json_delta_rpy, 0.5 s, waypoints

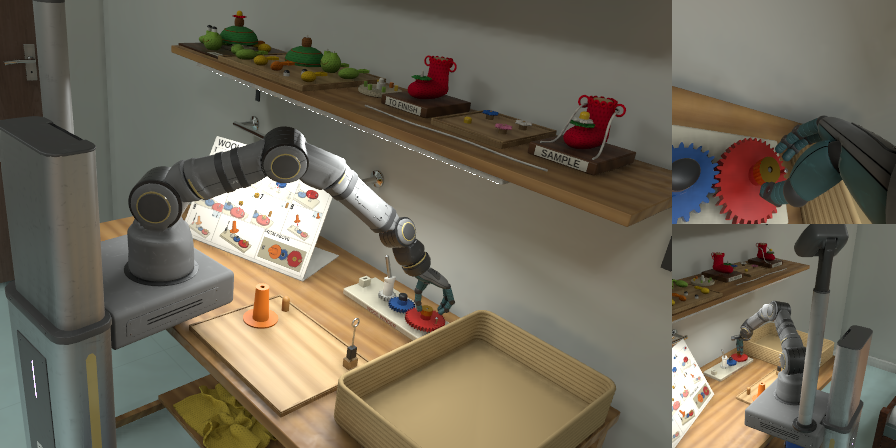R 527 -376 67, 0 0 -100, 69 -73 0, 36, tips 11 15 104, 20 64 105, 6 63 105. Base. Camera -587 -1003 811, 70 59 -41, 68 -73 10

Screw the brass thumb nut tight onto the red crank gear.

{"arm": {"position": {"x": -0.7, "y": 6.3, "z": 0.3}, "rotation": {"roll": -0.2, "pitch": 0.1, "yaw": 43.7}, "grip": 0.44, "thumb": {"thumb_x": 1.4, "thumb_y": 0.6, "thumb_z": 0.0}, "index": {"index_x": 0.0, "index_y": 0.3, "index_z": -0.2}, "middle": {"middle_x": 0.0, "middle_y": -0.2, "middle_z": 0.1}}, "base": {"forward": 0.3, "left": 0.0, "turn_left": 0.0}}
